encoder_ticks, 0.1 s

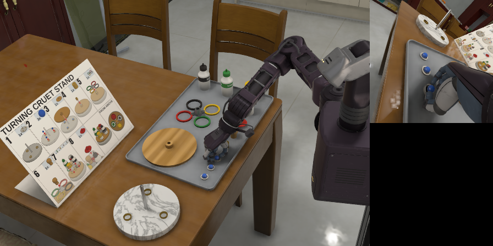R joints 87 71 -111 126 53 -39 36, 422 -187 795, 0 0 -100, 82 58 0, 9, tips 14 24 90, 15 55 92, 5 37 62, -8 33 56, -17 33 50. Torso joints 568. Base. Camera 196 894 1901, 22 -73 -65, -97 -21 -9
3041,2853,783,3482,2647,1607,2455,9,14,24,90,15,55,92,5,37,62,-8,33,56,-17,33,50,568,0,0,2048

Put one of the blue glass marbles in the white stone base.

3040,2853,782,3481,2645,1608,2456,3,15,28,91,15,50,92,6,37,62,-8,33,56,-18,33,50,568,0,0,2048
